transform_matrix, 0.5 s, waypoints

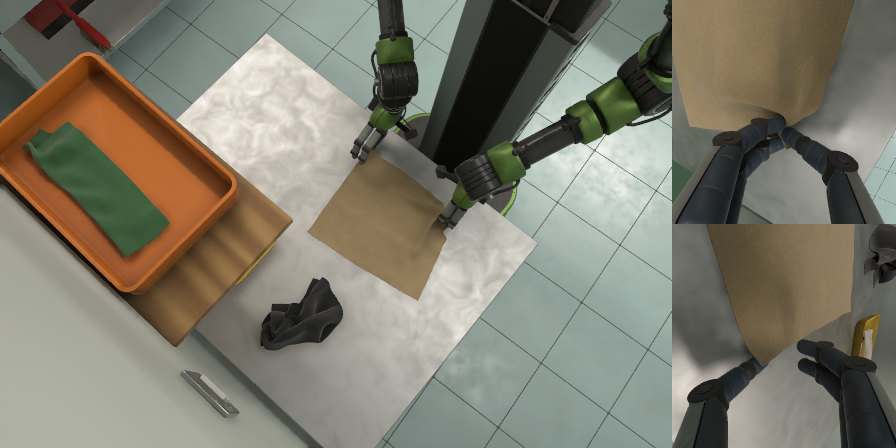R 269 -111 852, 64 1 -77, 77 3 64, 30, tips 0 -25 145, 12 22 146, -12 22 146. L 260 139 844, 36 1 -93, -93 -9 -36, 0, tips 0 6 145, 12 -7 147, -12 -4 146. Base. Camera 729 210 2141, -21 -19 -96, -66 75 0
right matrix: -0.026 0.765 0.643 0.269 1.000 0.030 0.006 -0.111 -0.014 0.643 -0.766 0.852; gripper: 0.030; thumb: 0.000 -0.025 0.145; index: 0.012 0.022 0.146; middle: -0.012 0.022 0.146
left matrix: 0.081 -0.928 0.364 0.260 -0.996 -0.085 0.005 0.139 0.026 -0.363 -0.931 0.844; gripper: 0.000; thumb: 0.000 0.006 0.145; index: 0.012 -0.007 0.147; middle: -0.012 -0.004 0.146
base: 0.000 0.000 0.000

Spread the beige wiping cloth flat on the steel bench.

right matrix: -0.027 0.765 0.643 0.265 1.000 0.030 0.007 -0.110 -0.014 0.643 -0.766 0.857; gripper: 0.031; index: 0.012 0.024 0.146; middle: -0.012 0.024 0.146
left matrix: 0.102 -0.988 0.114 0.259 -0.995 -0.102 0.006 0.139 0.005 -0.114 -0.993 0.841; thumb: 0.000 -0.018 0.130; index: 0.012 0.014 0.136; middle: -0.012 0.015 0.136
